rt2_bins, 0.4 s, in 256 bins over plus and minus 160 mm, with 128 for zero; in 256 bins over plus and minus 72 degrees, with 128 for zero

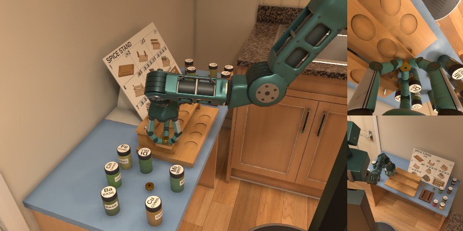R 500 -108 79, 0 0 -100, 9 100 0, 18, tips 0 -16 151, 15 9 151, -16 9 152. Base. Camera 446 626 680, 3 -82 -57, -100 -2 -3

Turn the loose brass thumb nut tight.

0 127 128 128 128 128 129 218 128 108 139 152 141 145 103 142 145 128 128 128
